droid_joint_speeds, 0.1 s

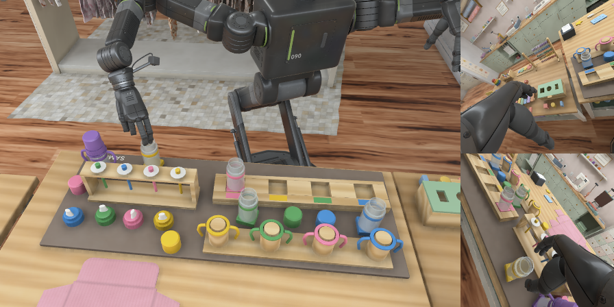R joints 72 134 -80 112 126 -47 -42, 211 -572 159, 0 -1 -100, 99 15 0, 60, tips 15 9 124, 23 84 125, 6 85 125, -10 40 66, -21 39 59. L joints 116 64 -64 127 91 -104 62, 372 244 352, 0 0 -100, -100 0 0, 96, tips 15 12 123, 21 -106 124, 4 -106 125, -13 -107 122, -28 -104 102. Torso joints 235. Base. Camera 1028 -556 855, -67 20 -71, 30 95 -1

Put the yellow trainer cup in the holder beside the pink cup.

[0.01, 0.00, -0.07, 0.04, -0.03, 0.07, 0.00, 0.38, 0.000, 0.000, 0.000, 0.000, 0.000, 0.000, 0.000, 0.000, 0.000, 0.000, 0.000, 0.000, 0.000, 0.000, 0.000, 0.00, 0.01, 0.00, 0.00, 0.00, 0.00, -0.01, 0.00, 0.000, 0.000, 0.000, 0.000, 0.000, 0.000, 0.000, 0.000, 0.000, 0.000, 0.000, 0.000, 0.000, 0.000, 0.000, 0.000, 0.000, 0.000, 0.00]
